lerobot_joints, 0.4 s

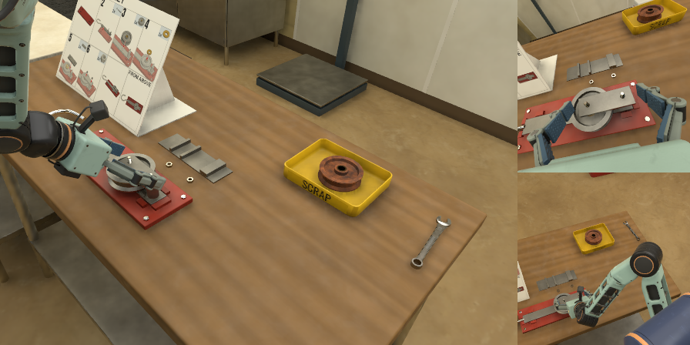R joints -2 34 48 138 -118 56 -36, 466 228 74, 74 1 -67, 1 -100 -1, 130. Torso joints 375. Base. Camera 129 -385 619, 58 51 -63, 69 -72 6
{"j1.pos": -1.6, "j2.pos": 33.8, "j3.pos": 47.6, "j4.pos": 137.5, "j5.pos": -117.7, "j6.pos": 56.3, "j7.pos": -36.0, "grip.pos": 94, "t1.pos": 375.0, "forward.pos": 0.0, "left.pos": 0.0, "turn_left.pos": 0.0}

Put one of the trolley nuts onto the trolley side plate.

{"j1.pos": 3.2, "j2.pos": 25.7, "j3.pos": 50.6, "j4.pos": 132.2, "j5.pos": -101.2, "j6.pos": 44.7, "j7.pos": -49.7, "grip.pos": 65, "t1.pos": 375.0, "forward.pos": 0.0, "left.pos": 0.0, "turn_left.pos": 0.0}
